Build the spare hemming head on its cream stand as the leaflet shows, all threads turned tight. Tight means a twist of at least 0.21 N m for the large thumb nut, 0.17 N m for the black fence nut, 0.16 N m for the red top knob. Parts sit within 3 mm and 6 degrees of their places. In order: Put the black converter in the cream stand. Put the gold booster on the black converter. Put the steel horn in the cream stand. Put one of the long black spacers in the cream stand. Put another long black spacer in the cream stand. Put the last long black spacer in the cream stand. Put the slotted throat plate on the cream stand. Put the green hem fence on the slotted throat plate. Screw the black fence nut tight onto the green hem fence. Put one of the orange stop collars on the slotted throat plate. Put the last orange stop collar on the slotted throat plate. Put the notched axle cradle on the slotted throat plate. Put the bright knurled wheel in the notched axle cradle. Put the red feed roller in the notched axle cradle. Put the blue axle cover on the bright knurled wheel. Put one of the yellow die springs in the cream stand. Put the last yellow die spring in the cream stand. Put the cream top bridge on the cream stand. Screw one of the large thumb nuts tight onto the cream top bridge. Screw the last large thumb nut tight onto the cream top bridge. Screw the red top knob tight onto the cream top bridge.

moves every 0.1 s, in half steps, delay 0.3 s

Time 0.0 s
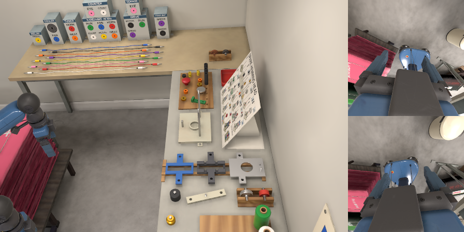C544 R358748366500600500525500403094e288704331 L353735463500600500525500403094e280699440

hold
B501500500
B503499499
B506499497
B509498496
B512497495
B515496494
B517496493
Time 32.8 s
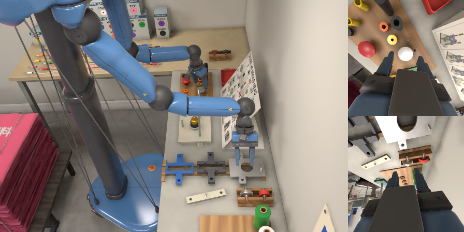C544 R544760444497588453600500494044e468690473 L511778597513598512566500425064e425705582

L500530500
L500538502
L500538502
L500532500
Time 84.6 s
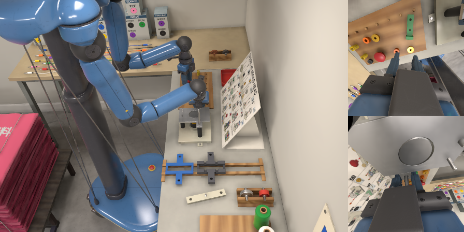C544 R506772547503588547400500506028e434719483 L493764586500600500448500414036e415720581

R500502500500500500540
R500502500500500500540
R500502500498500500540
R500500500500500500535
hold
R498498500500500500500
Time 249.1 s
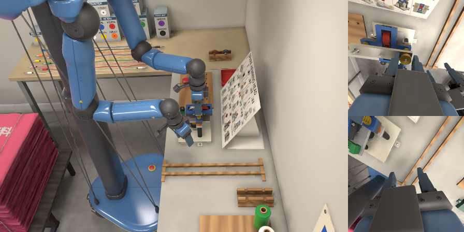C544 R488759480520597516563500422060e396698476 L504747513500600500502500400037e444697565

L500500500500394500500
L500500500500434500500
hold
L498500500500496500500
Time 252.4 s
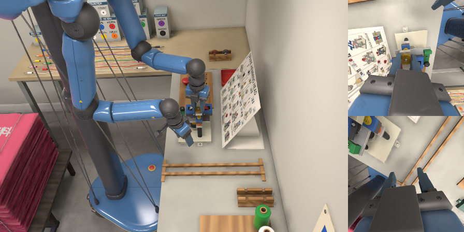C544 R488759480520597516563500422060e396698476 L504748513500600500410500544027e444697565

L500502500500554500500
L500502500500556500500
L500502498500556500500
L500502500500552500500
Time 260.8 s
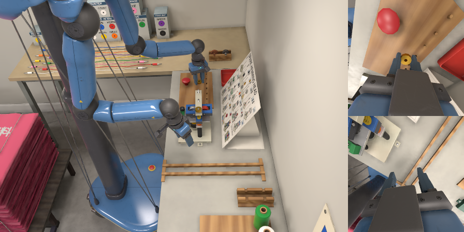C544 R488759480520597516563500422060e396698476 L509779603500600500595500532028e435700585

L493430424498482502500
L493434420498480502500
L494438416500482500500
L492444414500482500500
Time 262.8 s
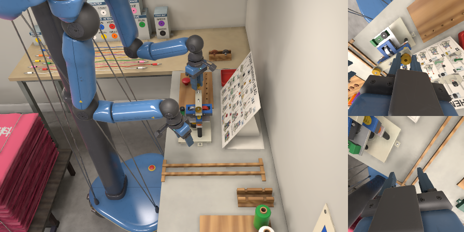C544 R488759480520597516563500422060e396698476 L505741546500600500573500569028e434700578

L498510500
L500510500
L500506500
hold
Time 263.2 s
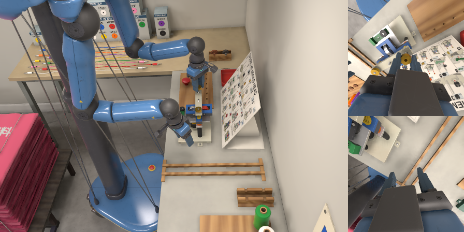C544 R488759480520597516563500422060e396698476 L506743546500600500573500569028e435700578

hold
hold
L500504500
L500508500
L500510500
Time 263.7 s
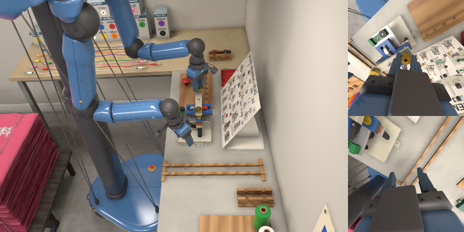C544 R488759480520597516563500422060e396698476 L506744546500600500573500569028e434700578

L500510500
L500506500
L500502500500508500500
L500500500500548500500
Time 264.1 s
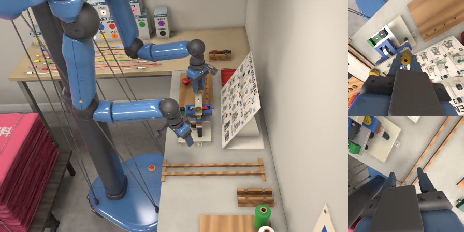C544 R488759480520597516563500422060e396698476 L506746546500600500573500569028e434700578

L500500500500592500500
L500500500500612500500
L500500502500614500500
L500500502500616500500
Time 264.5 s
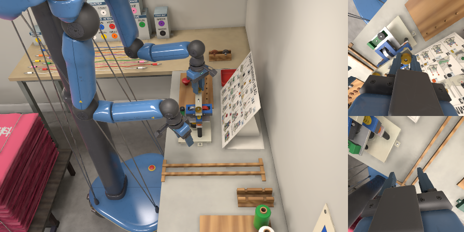C544 R488759480520597516563500422060e396698476 L506746545500600500582500557027e434700578

L500500502500616500500
L500500502500616500500
L502500502500614500500
L502500500500614500500
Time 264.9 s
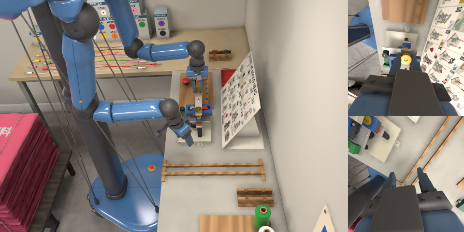C544 R488759480520597516563500422060e396698476 L506746545500600500597500474027e434700578

L502500500500616500500
L502500500500616500500
L502500500500616500500
L502500500500616500500
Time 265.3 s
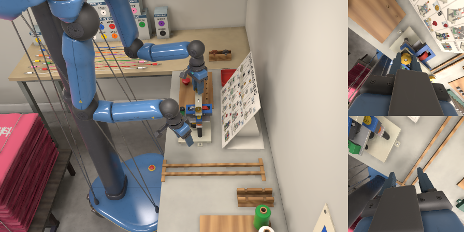C544 R487759480520597516563500422060e396698476 L506746546500600500543500410027e434700578

L502500500500614500500
L502500500500614500500
L502500498500616500500
L502500498500616500500
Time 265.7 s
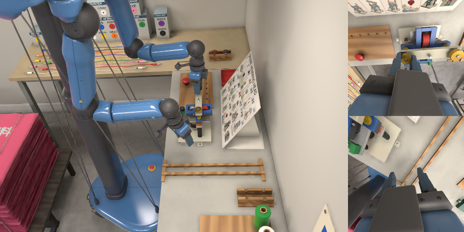C544 R488759480520597516563500422060e396698476 L506746546500600500458500409027e434700578

L502500498500616500500
L502500498500616500500
L500500498500616500500
L500500498500616500500
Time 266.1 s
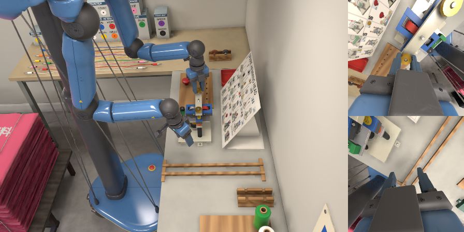C544 R488759480520597516563500422060e396698476 L506746546500600500403500474027e434700578

L500500498500616500500
L500500498500616500500
L500500498500614500500
L500500498500614500500
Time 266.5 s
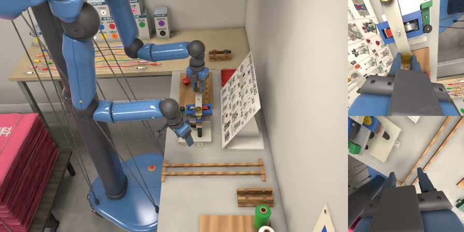C544 R488759480520597516563500422060e396698476 L506747546500600500418500557027e434700578

L500500498500608502500
L498500500500568502500
L498500500500524500500
hold
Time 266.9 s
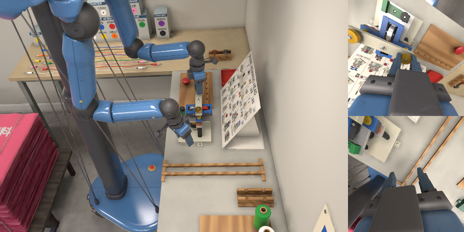C544 R488759480520597516563500422060e396698476 L506747546500600500491500600027e434700578

hold
L500500500500500500510
hold
hold
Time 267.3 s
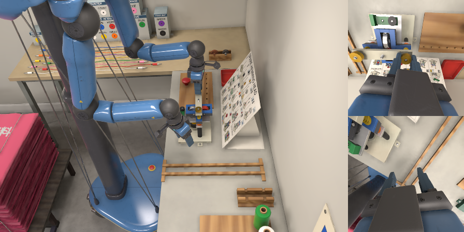C544 R488759480520597516563500422060e396698476 L506747546500600500521500598027e434700578

hold
L500500500500474500500
L500500500500430500500
L500500500500398500500
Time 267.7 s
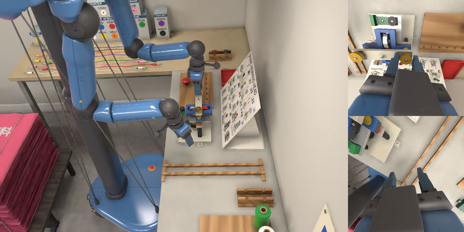C544 R488759480520597516563500422060e396698476 L506747546500600500522500598037e434700578

L500500500500390500500
L500498500500388500500
L500498500500388500500
L500500500500388500500
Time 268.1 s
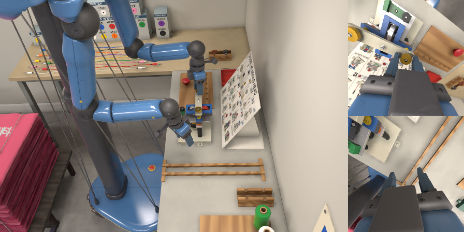C544 R488759480520597516563500422060e396698476 L506747546500600500466500594037e434700578

L500500500500388500500
L498500500500390500500
L498500500500390500500
L500500500500388500500
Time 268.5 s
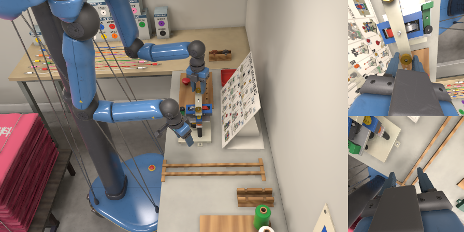C544 R488759480520597516563500422060e396698476 L506747546500600500407500537037e434700578

L500498500500388500500
L500498500500388500500
L500500500500388500500
L500500500500390500500
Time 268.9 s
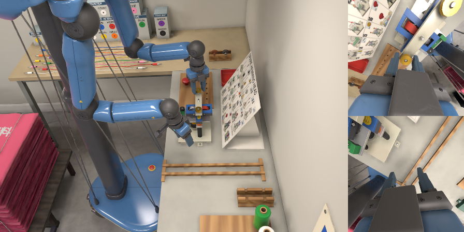C544 R488759480520597516563500422060e396698476 L506747546500600500411500455037e434700578

L500500500500390500500
L500500500500388500500
L500498500500388500500
L500498500500388500500
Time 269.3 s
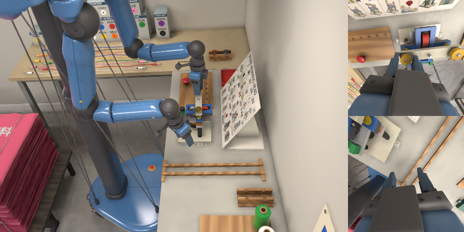C544 R488759480520597516563500422060e396698476 L506747546500600500474500403037e434700578

L500500500500388500500
L500500500500388500500
L500500500500388500500
L500498500500390500500
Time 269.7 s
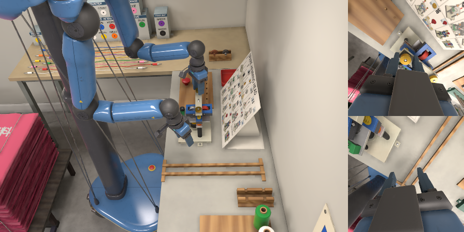C544 R488759480520597516563500422060e396698476 L506747546500600500555500417037e434700578

L500498500500390500500
L500500500500388500500
L500500500500388500500
L500500500500414500500
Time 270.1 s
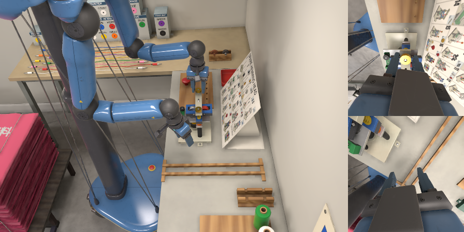C544 R488759480520597516563500422060e396698476 L506746546500600500599500486037e434700578

L500500500500458500500
hold
hold
L500498500500500500478
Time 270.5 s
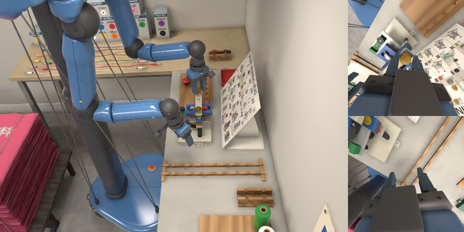C544 R488759480520597516563500422060e396698476 L506747546500600500585500553037e434700578

hold
hold
hold
hold
hold
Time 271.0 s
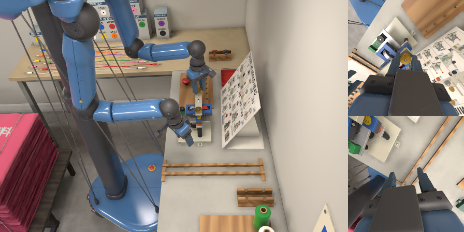C544 R488759480520597516563500422060e396698476 L506747545499600500584501554028e434700578

L500500500500508498500
L500500500500548498500
L500500500500590500500
L500500500500608500500
L500500502500610500500
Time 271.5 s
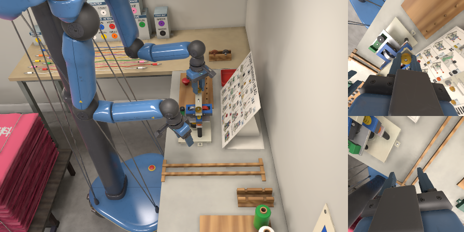C544 R488759480520597516563500422060e396698476 L506747545500600500585500553027e434700578

L502500502500612500500
L502500502500612500500
L502500500500612500500
L502500500500612500500
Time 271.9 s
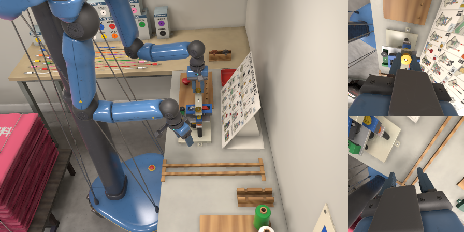C544 R488759480520597516563500422060e396698476 L506747545500600500598500481027e434700578

L502500500500612500500
L502500500500612500500
L502500500500610500500
L502500500500612500500
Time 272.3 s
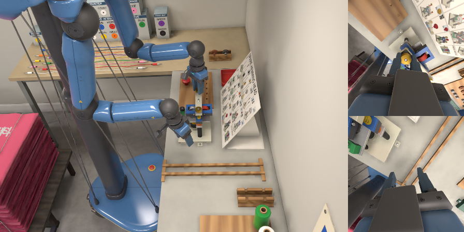C544 R487759480520597516563500422060e396698476 L506747545500600500550500414027e434700578

L504500500500612500500
L502500500500612500500
L502500498500612500500
L502500498500612500500
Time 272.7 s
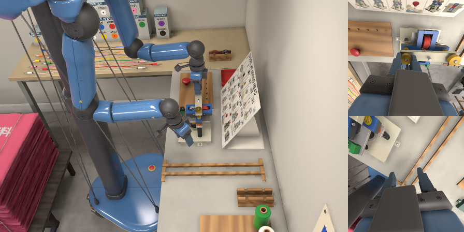C544 R488759480520597516563500422060e396698476 L506747546500600500469500405027e434700578

L502500498500612500500
L502502498500612500500
L502502498500612500500
L502502498500612500500
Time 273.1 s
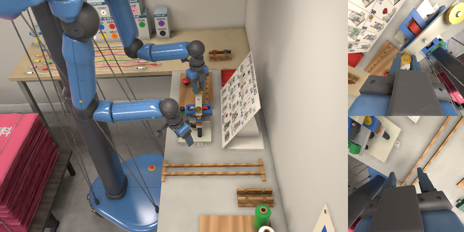C544 R488759480520597516563500422060e396698476 L506747546500600500408500460027e434700578

L502502498500612502500
L500502498500612500500
L500502498500612500500
L500502498500610502500
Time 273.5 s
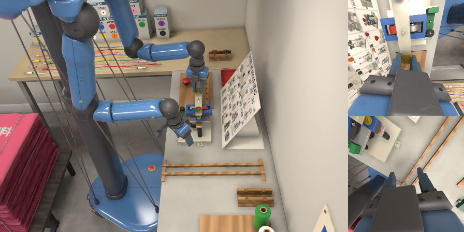C544 R487759480520597516563500422060e396698476 L506747546500600500409500543027e434700578

L500502498500612500500
L500502498500604500500
L500502500500564500500
L500502500500524500500
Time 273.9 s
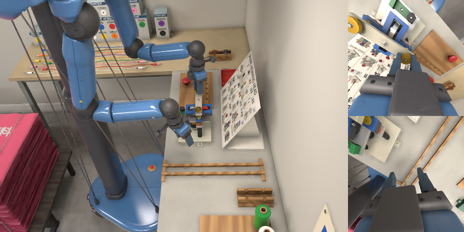C544 R488759480520597516563500422060e396698476 L506747546500600500471500596027e434700578

hold
hold
L500502500500498500510
hold
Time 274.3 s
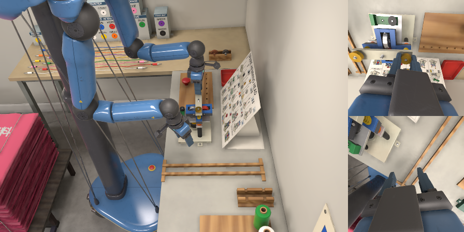C544 R488759480520597516563500422060e396698476 L506747546500600500522500598027e434700578

hold
hold
L500500500500492500500
L498498500500452500500
L498498500500410500500
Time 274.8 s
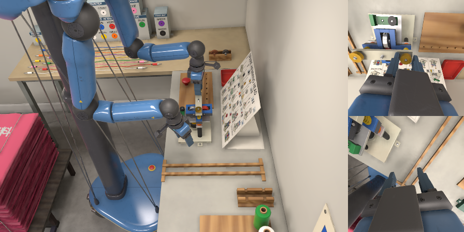C544 R488759480520597516563500422060e396698476 L506747546500600500521500598037e434700578

L500500500500392500500
L500500500500390500500
L500500500500390500500
L500500500500388500500
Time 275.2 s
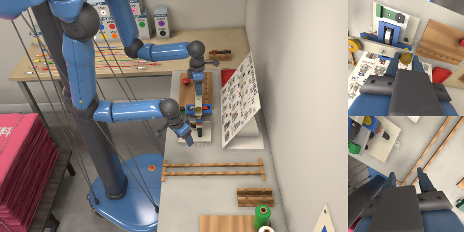C544 R488759480520597516563500422060e396698476 L506747546500600500486500599037e434700578

L500500500500388500500
L500498500500388500500
L500498500500388500500
L500500500500390500500
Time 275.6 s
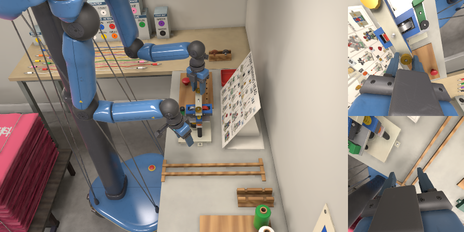C544 R488759480520597516563500422060e396698476 L506747546500600500417500556037e434700578

L500500500500390500500
L500500500500388500500
L500498500500388500500
L500498500500388500500
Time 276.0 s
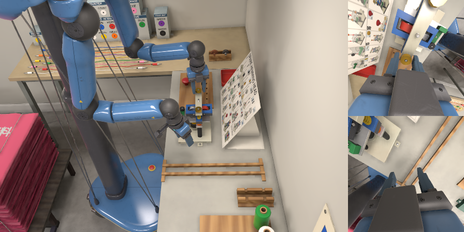C544 R488759480520597516563500422060e396698476 L506747546500600500403500475037e434700578

L500500500500388500500
L500500500500390500500
L500500500500390500500
L500500500500388500500
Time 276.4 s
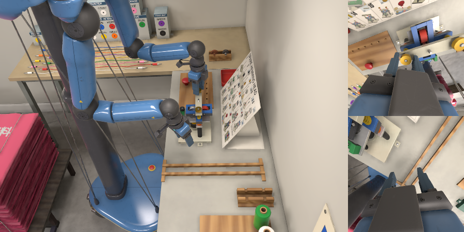C544 R488759480520597516563500422060e396698476 L506747546500600500455500411037e434700578

L498500500500388500500
L498498500500388500500
L500498500500388500500
L500500500500388500500
